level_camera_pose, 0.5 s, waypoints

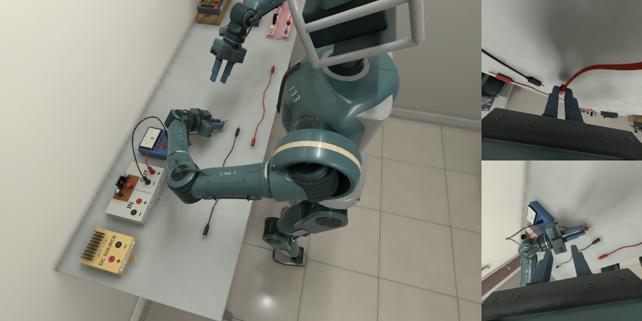R -113 697 738, -43 79 -43, 68 60 43, 35. L -132 875 683, 59 67 45, -60 -2 80, 12. Base. Camera 909, -5 86 51, 100 5 0
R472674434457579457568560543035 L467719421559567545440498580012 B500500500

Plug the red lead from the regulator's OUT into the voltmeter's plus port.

L458704412531573561445461574000
